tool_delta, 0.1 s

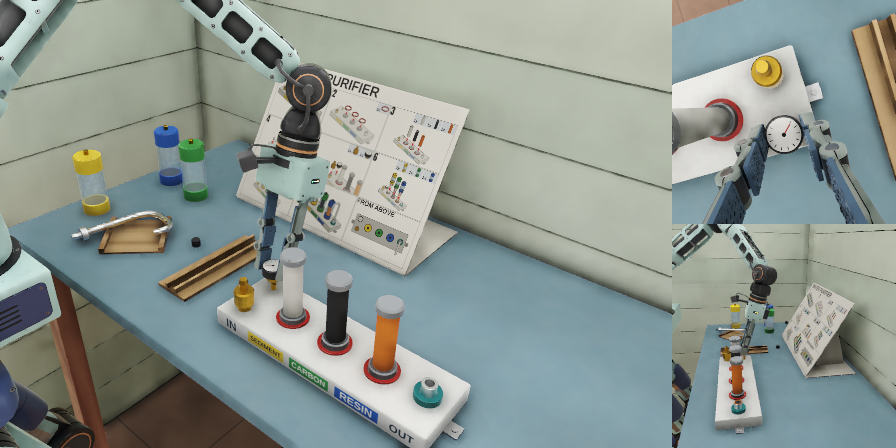R -76 544 770, -18 96 -21, -75 1 66, 36. Base. Camera 1471, 2 52 85, 100 -4 0

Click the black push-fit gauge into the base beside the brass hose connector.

R499500503500500499491 B500500500
